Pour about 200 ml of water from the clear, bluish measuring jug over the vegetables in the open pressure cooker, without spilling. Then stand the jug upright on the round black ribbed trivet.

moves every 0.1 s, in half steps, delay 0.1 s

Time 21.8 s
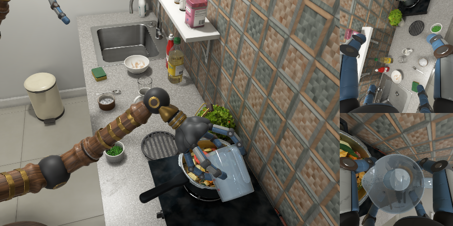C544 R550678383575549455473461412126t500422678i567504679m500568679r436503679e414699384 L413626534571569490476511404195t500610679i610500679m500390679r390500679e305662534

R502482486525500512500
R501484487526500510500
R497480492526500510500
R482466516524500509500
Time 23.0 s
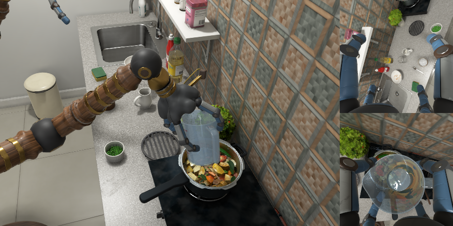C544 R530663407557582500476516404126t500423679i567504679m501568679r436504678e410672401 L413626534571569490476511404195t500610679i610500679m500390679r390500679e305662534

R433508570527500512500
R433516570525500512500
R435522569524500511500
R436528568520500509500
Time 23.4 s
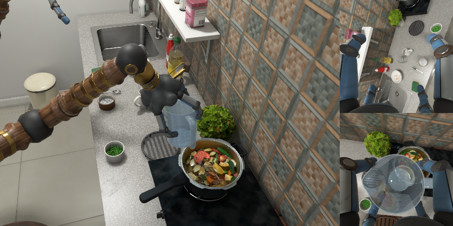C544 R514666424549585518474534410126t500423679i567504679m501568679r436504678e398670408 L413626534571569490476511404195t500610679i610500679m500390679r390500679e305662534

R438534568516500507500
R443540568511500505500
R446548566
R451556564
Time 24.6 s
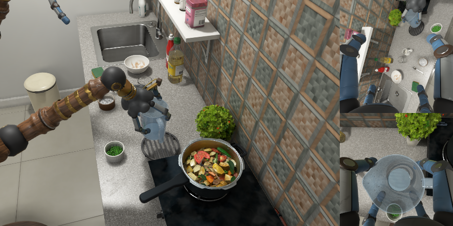C544 R493710463544585529471543415126t500423679i567504678m501568679r436504678e373694407 L413626534571569490476511404195t500610679i610500679m500390679r390500679e305662535

R523550497
R520540494
R516530494
R509514495i464501491m496460489
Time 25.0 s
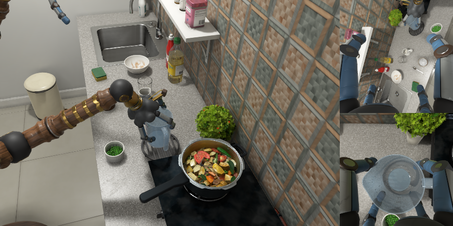C544 R497721463544585529471544415126t500423679i567504678m501568679r436504678e375696405 L413626534571569490476511404195t500610679i610500679m500390679r390500679e305662534

hold
hold
hold
hold
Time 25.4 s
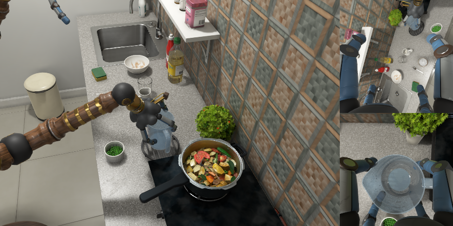C544 R499723463544585529471544415126t500423679i567505678m500569679r436504678e376697404 L413626534571569490476511404195t500610679i610500679m500390679r390500679e305662534

hold
hold
hold
hold
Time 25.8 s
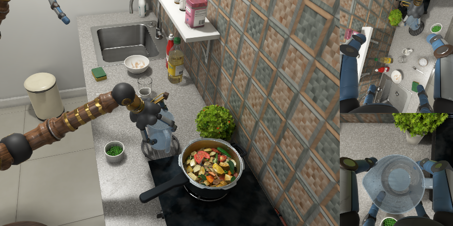C544 R499723463544585529471544415126t500423679i567505678m500569679r436504678e376697404 L413626534571569490476511404195t500610679i610500679m500390679r390500679e305662534

hold
hold
hold
hold
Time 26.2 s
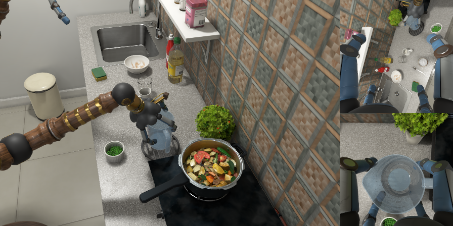C544 R499723463544585529471544415126t500423679i567505678m500569679r436504678e376697404 L413626534571569490476511404195t500610679i610500679m500390679r390500679e305662534

hold
hold
hold
R499508497
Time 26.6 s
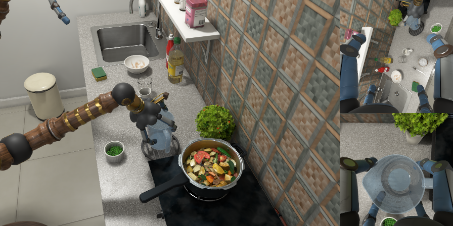C544 R499723463544585529471544415126t500423679i567505678m500569679r436504678e376697404 L413626534571569490476511404195t500610679i610500679m500390679r390500679e305662534

R499520497
R500524496
R499522497
R497518497
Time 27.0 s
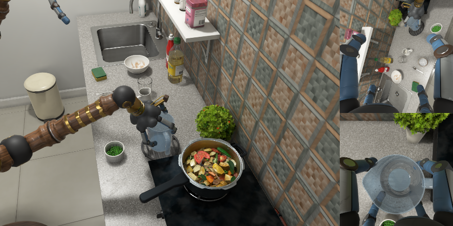C544 R499727463544585529471544415126t500423679i567505678m500569679r436504678e376699403 L413626534571569490476511404195t500610679i610500679m500390679r390500679e305662534

R497514497
R497510497
R499508497
R499504497
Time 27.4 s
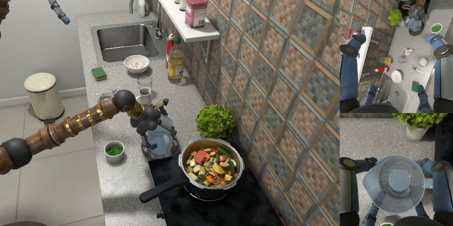C544 R499731463544585529471544415126t500423679i567505678m500569679r436504678e376701402 L413625534571569490476511404195t500610679i610500679m500390679r390500679e305662534

Rt499517500i465502491m495460489r537508489
hold
hold
hold
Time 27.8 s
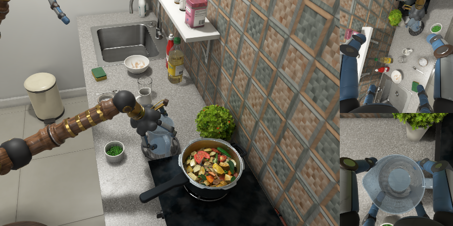C544 R499731463544585529471544415126t500423679i567505678m500569679r436504678e376701402 L413625534571569490476511404195t500610679i610500679m500390679r390500679e305662534

Rt499514499i471501494m496467492r531503492
Rt500505500i489500499m499487499r512503498
Rt500499500i501500500m500501500r500501500
Rt500499500i501500500m500501500r499501500
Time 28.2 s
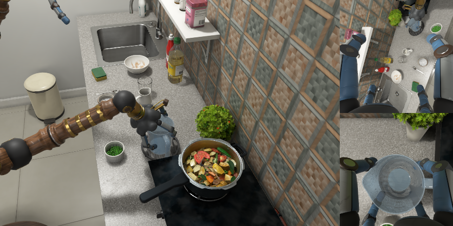C544 R499731463544585529472544415127t500423679i567505679m500569679r436503678e376701402 L413626534571569490476511404195t500610679i610500679m500390679r390500679e305662534

Rt500499500i501500500m500501500r498500500
Rt500498500i501500500m499502500r498500500
Rt500495500i505500500m499506500r494500500
Rt500489500i516497500m499515500r483498500
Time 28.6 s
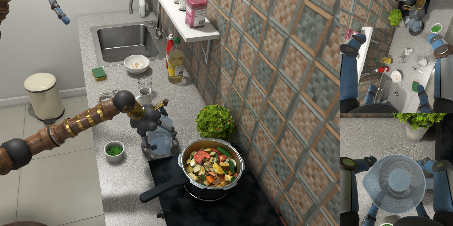C544 R499732463544585529471544415133t500420679i570505679m500572679r433504678e376701402 L413626534571569490476511404195t500610679i610500679m500390679r390500679e305662534

Rt500485500i519496500m500518500r478497500
Rt500491500m500513500
Rt500498500i507498500
Rt500503500i502499500m500501500r497499500
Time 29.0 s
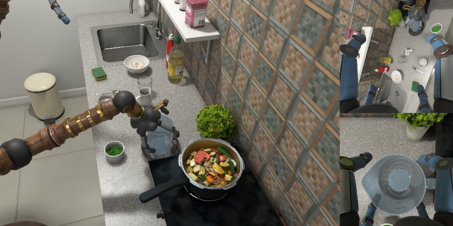C544 R499732463544585529472544415163t500406679i588501679m500589679r413501679e376701402 L413625534571569490476511404195t500610679i610500679m500390679r390500679e305662535

Rt500504500
hold
R499496497
R499478497
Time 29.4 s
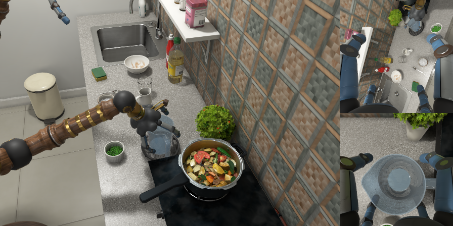C544 R499732463544585529472544415160t500410679i590501679m500590679r410500679e376701402 L413625534571569490476511404195t500610679i610500679m500390679r390500679e305662534

R497456497
R496436494
R496422494e505458522
R490410489
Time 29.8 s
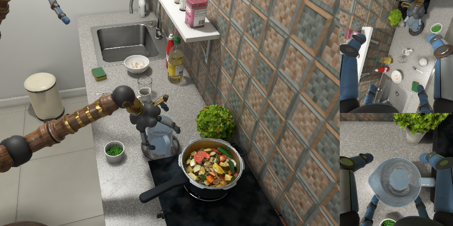C544 R498724463544585529472544415160t500410679i590501679m500590679r410500679e376698404 L413626534571569490476511404195t500610679i610500679m500390679r390500679e305662534

R480404480
R472414470500500500500
R463430461
R459450455
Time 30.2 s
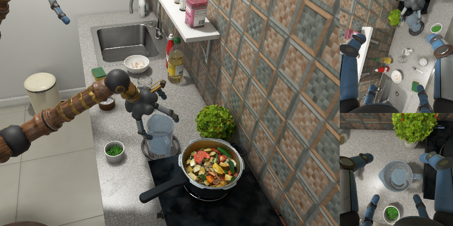C544 R494702458545584530472545415160t500410679i590500679m500590679r410500679e373690409 L413626534571569490476511404195t500610679i610500679m500390679r390500679e305662534

R457464454
R458478457
R465486462
R478494477
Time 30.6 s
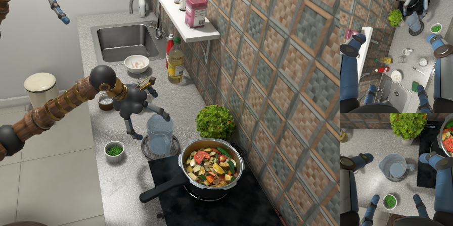C544 R486695450545584530472545415160t500410679i590500679m500590679r410500679e369692409 L413625534571569490476511404195t500610679i610500679m500390679r390500679e305662535

R491498491
hold
hold
hold
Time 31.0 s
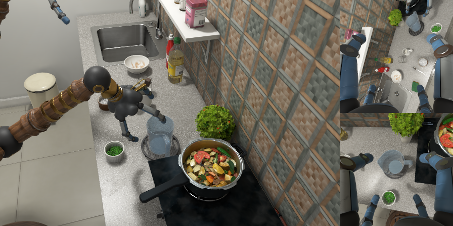C544 R483694447545585529472544415160t500410679i590500679m500590679r410500679e367693408 L413626534571569490476511404195t500610679i610500679m500390679r390500679e305662534

hold
R498498495
hold
hold
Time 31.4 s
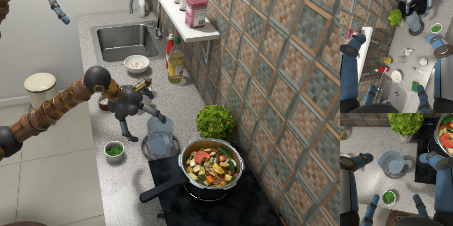C544 R483694447544585529472544415160t500410679i590500679m500590679r410500679e367693409 L413625534571569490476511404195t500610679i610500679m500390679r390500679e305662535

hold
hold
hold
hold
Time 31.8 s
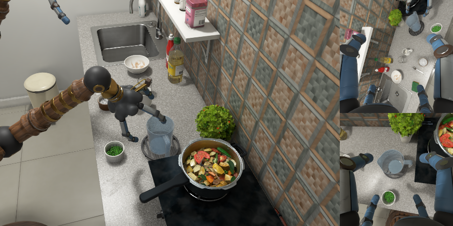C544 R483695447544585529472544415160t500410679i590500679m500590679r410500679e367693409 L413626534571569490476511404195t500610679i610500679m500390679r390500679e305662535

hold
hold
hold
hold
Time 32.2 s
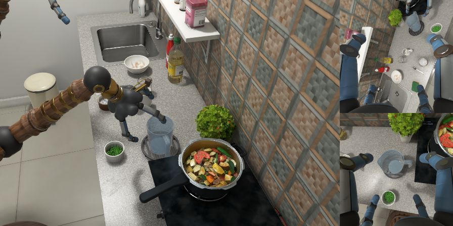C544 R483695447544585529472544415160t500410679i590500679m500590679r410500679e367693408 L413625534571569490476511404195t500610679i610500679m500390679r390500679e305662535

hold
hold
hold
hold
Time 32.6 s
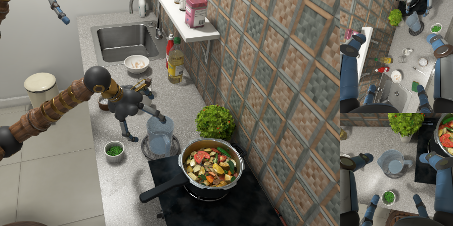C544 R483695447544585529472544415160t500410679i590500679m500590679r410500679e367693408 L413625534571569490476511404195t500610679i610500679m500390679r390500679e305662535

hold
hold
hold
hold
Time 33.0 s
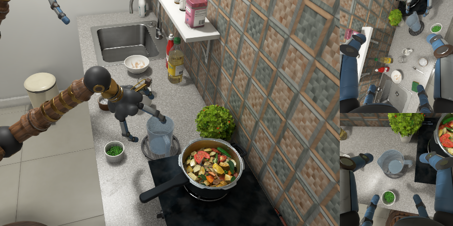C544 R483695447544585529472544415160t500410679i590500679m500590679r410500679e367693408 L413626534571569490476511404195t500610679i610500679m500390679r390500679e305662535

hold
hold
hold
hold
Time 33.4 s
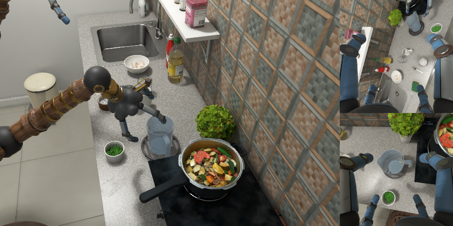C544 R483695447544585529472544415160t500410679i590500679m500590679r410500679e367693408 L413625534571569490476511404195t500610679i610500679m500390679r390500679e305662535

hold
hold
hold
hold
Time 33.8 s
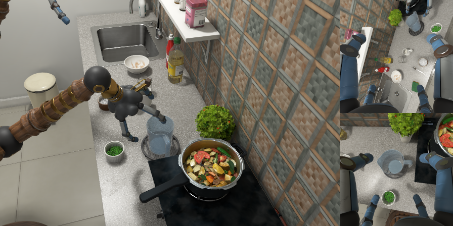C544 R483695447544585529472544415160t500410679i590500679m500590679r410500679e367693408 L413625534571569490476511404195t500610679i610500679m500390679r390500679e305662535

hold
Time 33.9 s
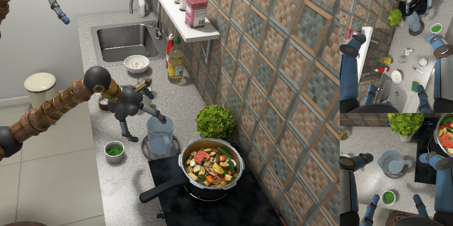C544 R483695447544585529472544415160t500410679i590500679m500590679r410500679e367693408 L413625534571569490476511404195t500610679i610500679m500390679r390500679e305662535

hold
hold
hold
hold
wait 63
done
